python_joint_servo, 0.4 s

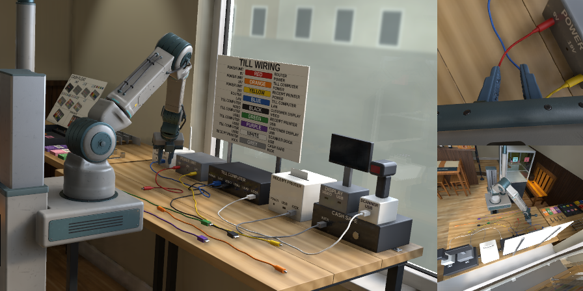R joints -3 44 36 104 -22 17 -22, 542 349 895, 18 44 -88, 93 -38 0, 28. Torso joints 521. Base. Camera -694 -1531 1410, 61 77 -19, 79 -61 7
arm.servo_j([-0.052, 0.769, 0.634, 1.817, -0.376, 0.293, -0.391])
arm.gripper.move(0.028)
torso.move(0.521)
base.move(0.000, 0.000, 0.000)

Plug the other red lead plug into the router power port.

arm.servo_j([0.201, 0.916, 0.927, 1.804, -0.465, 0.521, -0.829])
